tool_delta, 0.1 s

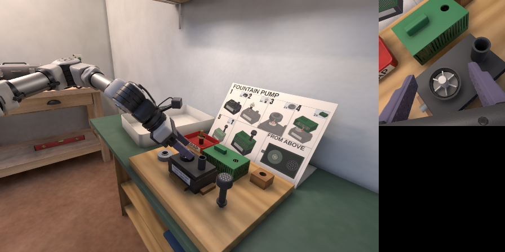R 4 284 490, 69 71 12, 17 1 -99, 70. Base. Camera 1259, 2 39 92, 100 -4 0

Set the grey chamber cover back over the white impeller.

R502499494500500500500 B500500500
